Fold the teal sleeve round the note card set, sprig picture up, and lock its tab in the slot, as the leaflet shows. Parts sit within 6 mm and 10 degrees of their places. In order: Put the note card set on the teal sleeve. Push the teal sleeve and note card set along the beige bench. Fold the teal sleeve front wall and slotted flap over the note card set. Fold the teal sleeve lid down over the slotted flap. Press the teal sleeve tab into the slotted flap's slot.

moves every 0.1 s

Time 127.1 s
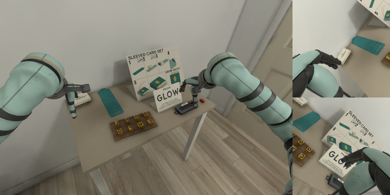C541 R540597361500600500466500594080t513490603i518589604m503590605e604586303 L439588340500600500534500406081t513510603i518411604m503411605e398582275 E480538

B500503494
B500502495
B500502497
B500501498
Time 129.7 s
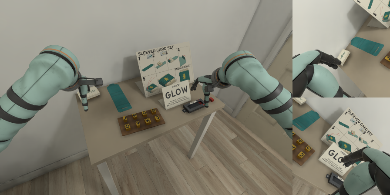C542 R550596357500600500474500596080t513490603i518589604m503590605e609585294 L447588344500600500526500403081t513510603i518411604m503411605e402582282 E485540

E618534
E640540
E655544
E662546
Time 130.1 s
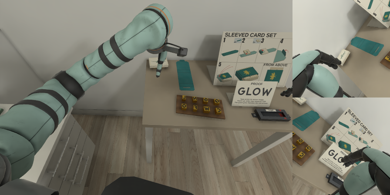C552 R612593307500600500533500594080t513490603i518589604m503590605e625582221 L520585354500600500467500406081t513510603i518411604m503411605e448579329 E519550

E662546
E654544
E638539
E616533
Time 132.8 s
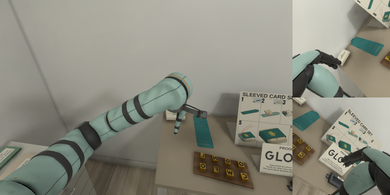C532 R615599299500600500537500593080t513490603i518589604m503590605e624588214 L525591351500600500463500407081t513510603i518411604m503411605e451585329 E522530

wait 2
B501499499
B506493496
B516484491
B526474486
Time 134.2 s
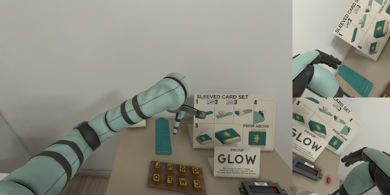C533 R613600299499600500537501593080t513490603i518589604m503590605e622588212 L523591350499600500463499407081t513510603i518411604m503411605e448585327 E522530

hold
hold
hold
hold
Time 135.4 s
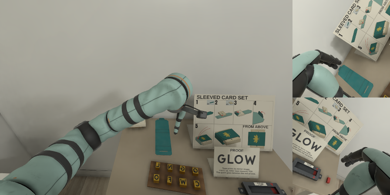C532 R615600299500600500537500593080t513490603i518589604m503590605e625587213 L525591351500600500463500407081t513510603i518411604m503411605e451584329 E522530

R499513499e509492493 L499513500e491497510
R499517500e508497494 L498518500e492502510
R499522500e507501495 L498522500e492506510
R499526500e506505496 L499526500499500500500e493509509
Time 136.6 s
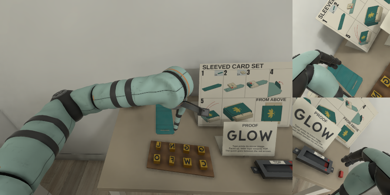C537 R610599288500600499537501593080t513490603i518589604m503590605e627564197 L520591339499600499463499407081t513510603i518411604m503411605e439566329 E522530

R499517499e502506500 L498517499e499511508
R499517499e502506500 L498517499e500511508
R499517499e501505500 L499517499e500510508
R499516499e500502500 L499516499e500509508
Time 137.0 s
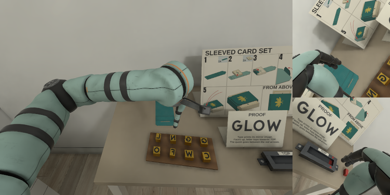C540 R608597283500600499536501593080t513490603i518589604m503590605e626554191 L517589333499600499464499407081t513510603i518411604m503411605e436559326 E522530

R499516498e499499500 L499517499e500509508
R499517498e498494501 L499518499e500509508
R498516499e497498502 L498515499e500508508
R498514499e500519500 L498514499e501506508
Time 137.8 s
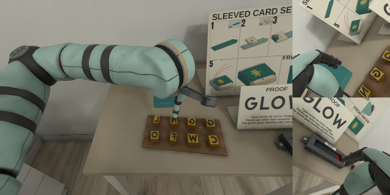C545 R603588272500600500536500593080t513490603i518589604m503590605e622545180 L512580322500600500464500407081t513510603i518411604m503411605e431540319 E522530

hold
R499499499
hold
hold
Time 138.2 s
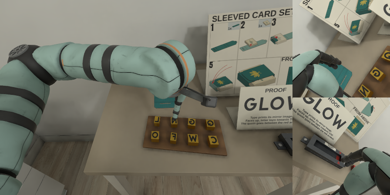C545 R603589272500600500536500593080t513490603i518589604m503590605e622544181 L512580322499600500464500407081t513510603i518411604m503411605e432540320 E522530

R500499498e502513502 L499499499
Re504531503 Le501502500
Re504538506
Re502541510
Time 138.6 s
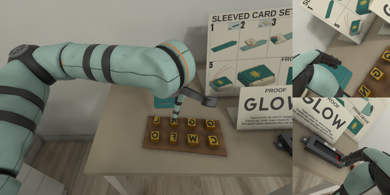C545 R603589272500600500536500593080t513490603i518589604m503590605e623555182 L512580322499600500464500407081t513510603i518411604m503411605e432540320 E522530

Re500546513
Re498539514
hold
hold
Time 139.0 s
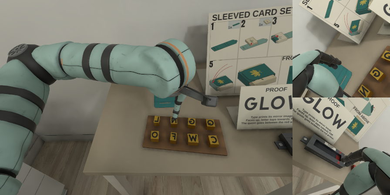C545 R603588272499600500536500593080t513490603i518589604m503590605e622570185 L512580322499600500464500407081t513510603i518411604m503411605e431540320 E522530

hold
hold
hold
Rm500499500
Ri498500500m500487500
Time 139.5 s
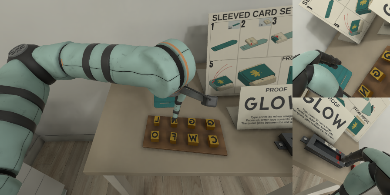C545 R603588272500600500536500593080t513490603i518589604m503589605e622570186 L512580322499600500464500407081t513510603i518411604m503411605e432540320 E522530

Ri497500500m500460488
Ri496500500m501453471
Ri497500500m502463460
Ri498500500m502483468
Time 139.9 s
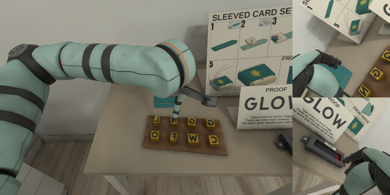C545 R603588272500600500536500593062t513490603i514589604m505539573e623570186 L512580322499600500464500407081t513510603i518411604m503411605e432540320 E522530

hold
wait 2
Lt500501500i500499500
Lt500506498i500493497m500496498
Lt499513493i500490494m500489494
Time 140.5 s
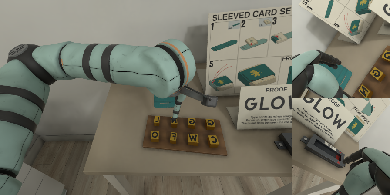C545 R603588272500600500536500593060t513490603i513589604m505536563e623570186 L512580322499600500464500407081t513512603i518410604m503410605e432540320 E522530

Lt500517489i500483489m500484490
Lt500515488i500484487m500484488
Lt501510491i500487489m500489491
Lt500505495i500495494m500493494
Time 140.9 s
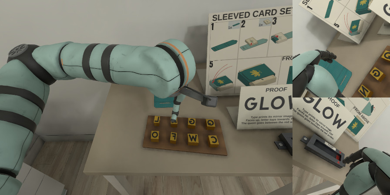C545 R603588272500600500536500593060t513490603i513589604m505536563e623570186 L512580322499600500464500407081t513529591i518393593m503392593e432540320 E522530

Li500497497m500497498
hold
L499498502500500499500i500499499
L502495511499499497500
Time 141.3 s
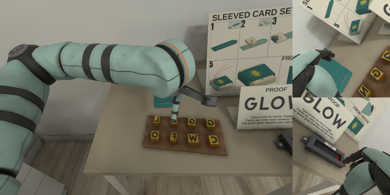C545 R603588272500600500536500593060t513490603i513589604m505536563e623570186 L512580322500600500464500407081t513531589i518390590m503389591e431540320 E522530

L506489529498498493500e496517501
L504483552499496489500e492529501
L493484574499492486500e488538500
L472490593499488485500e483544497
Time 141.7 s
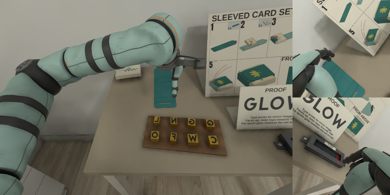C545 R603589272500600500536500593060t513490603i513589604m505536563e622570186 L515575339511599497469501405081t513531589i518390590m503389591e428551320 E522530

L445503604500485487500e480546493
L418519602501482491500e478545489
L401535586501482496500e478541487
L400544564500483500500e480535486
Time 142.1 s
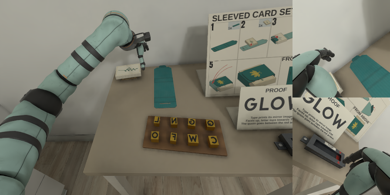C545 R603589272500600500536500593060t513490603i513589604m505536563e623570185 L483582386528596500494502400081t513531589i518390590m503389591e419569316 E522530

L415541540499486502500e485526488
L444528520499491502500e491516492
L474513507e497508496
L493502501501498501500
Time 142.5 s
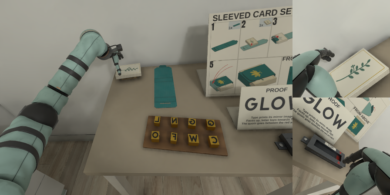C545 R603588272500600500536500593060t513490603i513589604m505536563e623570185 L459594398527596501507499400081t513531589i518390590m503389591e414576312 E522530

hold
hold
hold
hold
L499498498
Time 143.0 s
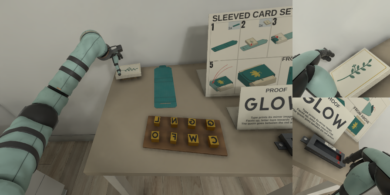C545 R603589272500600500536500593060t513490603i513589604m505536563e623570185 L458595398526597502508500400081t513531589i518390590m503389591e414576312 E522530

L499497498
hold
hold
hold
L501499500t500496504i500504504m500505504
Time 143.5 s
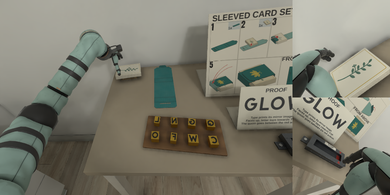C545 R603589272500600499536501593060t513490603i513589604m505536563e623570185 L458594398526597502508500400081t513531589i518390590m503389591e413576312 E522530

L503500503t500491508i500510508m500510508
L505502507t500489509i500512509m500512509
L507504510t500491507i500507505m500508506
L508505512t500494504i500506504m500506504
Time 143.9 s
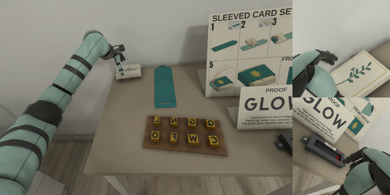C545 R603589272500600500536500593060t513490603i513589604m505536563e623570186 L460596401526597502508499400081t512521598i518401598m503400600e417576314 E522530

L509505512501501500500t500496502
L506508510t501498501
L504511507
L502512504
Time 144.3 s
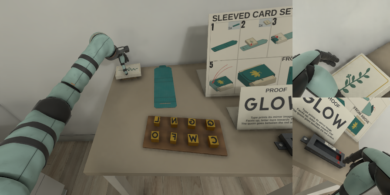C545 R603589272500600499536500593060t513490603i513589604m505536563e623570185 L463600406526597502507500400081t513518600i518404600m503403602e423575315 E522530

L500513502
L499511500t499500500
L499507499
L499503499
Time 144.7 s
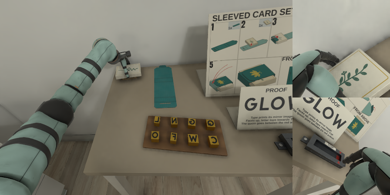C545 R603589272500600499536501593060t513490603i513589604m505536563e623570185 L463606407526597502507500400081t513518600i518404600m503404602e424577315 E522530

hold
hold
Lt500495502i500504502m500503502
Lt500489504i500509504m500509503
Lt500486504i500513504m500513503
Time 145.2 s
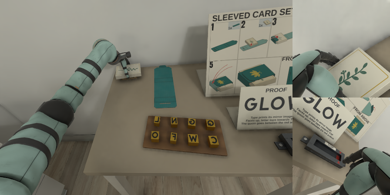C545 R603589272500600500536500593060t513490603i513589604m505536563e623570185 L463606407526597502507500400081t513516601i518406601m503405603e424577315 E522530

Lt500500499i500511503m500512502
Lt500503499i500498499m500502501
Lt500497501i500498500m500502501
Lt500486504i500501501m500502501
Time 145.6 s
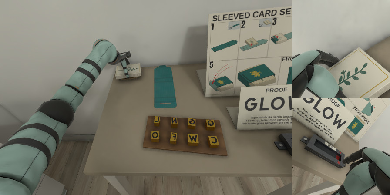C545 R603589272500600499536501593060t513490603i513589604m505536563e623570185 L463606407526597502507500400081t513514601i518412604m503414605e424577315 E522530

Lt500483504i500508503m500506501
Li500509502m500508500
Li499510502m500510500
Li499510502
Li499508502
hold
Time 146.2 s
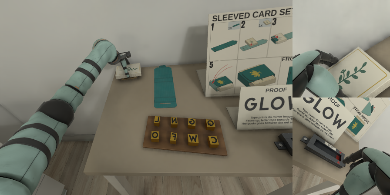C545 R603589272500600500536500593060t513490603i513589604m505536563e623570186 L463606407526597502507500400081t513510603i518412604m503413605e424577315 E522530

R498498500t500502501i500497501
R492498503t500508501i500492501e502499509 L500497499
R483497509500499500500t500510498i500489496e504494518 L500494498
R469494518500497500500t500512494i500488491e507485533 L502490496
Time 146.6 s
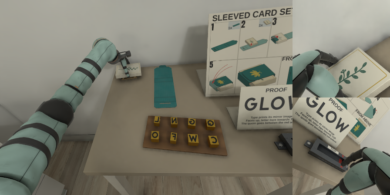C545 R598588275500600499535501594048t512496603i513578603m505536563e623568189 L463605407526597502507500400081t513510603i517412604m503413605e424577315 E522530

R456492524501497500500i499489487e506485549 L504487493
R449491528501497501500i500492490e501494564 L511490488500501500500
R445491530501496501500t497498492i500497494e493502573 L518493484500502500500t499488502i500509503
R443493528501495501500i500498498e485504574 L523497483500503500500
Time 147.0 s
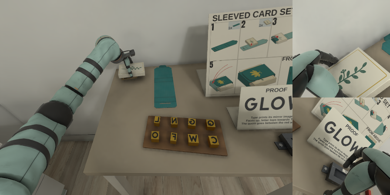C545 R579586286500600499531501595031t514508605i513568592m505536563e624564215 L468602402526597502506500400081t513510603i517411604m503412605e423578314 E522530

R441494525501493501500t499499488e479502570 L525497482500503500500
R439497519501491501500t499501493e474503563 L525498480499503500500
R437499514501490501500t500504495e469504558 L524497480499503499500
R436501509501489501500t500503498e465506552 L524497480500503499500t498489502
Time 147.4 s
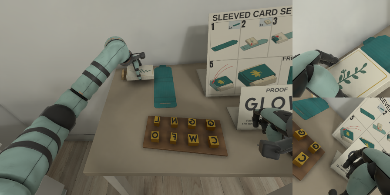C545 R553585295500600500519500598031t513508592i513568591m505536563e614563242 L479602394526597500502500400081t513510603i518410604m503412605e425581313 E522530

R435504505501487501500t500502501i501497500m500500499e462508547 L525498481500503500500
R435504504501486501500t500499500i500500501e458510543 L525497481500503500500
R435505503500486501500t500501500i500499500e454512539 L525498481
R436505502500486501500t500501498i500501500e452514533 L523498482500502500500
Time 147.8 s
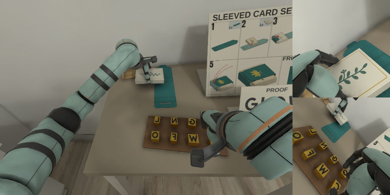C545 R522588298501600500498500600029t513510592i513567592m505536562e596565262 L492602385526597500498500400081t512510603i518410604m503412605e428583313 E522530

R437506501501487501500e451516527 L522499483
R439508498501488501500i500501500e452517521 L520500484500502500500
R442509495501488501500e454518515 L518501485
R446510492501488501500e457518510 L516502487499501499500
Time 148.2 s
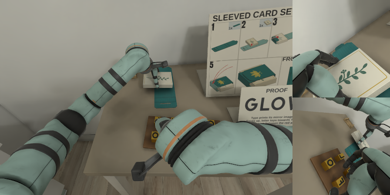C545 R497592298501600501480500598028t513511591i513567591m505536562e575570272 L500603379526597499496500400081t512510603i518410604m503412605e432585312 E522530

R449511489501489502500e460518506 L515502488
R451512488500490502500e461518503 L512502490
R451512487500490501500e461517501 L509501492
R451512487501490501500 L506500494
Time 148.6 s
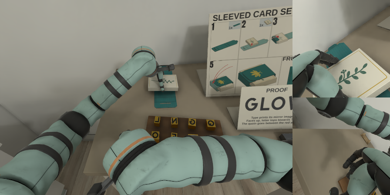C545 R475598293500600501465500594028t513511590i513567591m505536562e557575275 L505605376526596498495500400081t512510603i518410604m503412605e434587312 E522530

R452512487501490501500 L504499495
R454512487500490501500e469495501 Lt499490501m501511501
R458510488500491502500e475479505
R469507491501493502500e482477505
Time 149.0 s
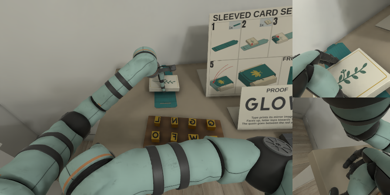C545 R457604289500600501453499588028t513511590i513567591m505536562e542572275 L505605375526596498495500400081t512508603i518410604m503412605e435587312 E522530

R481504494e489483503
R491501496500498501500e495492501 Lt499492501i499512503m501512501
Re500498500
R500498498
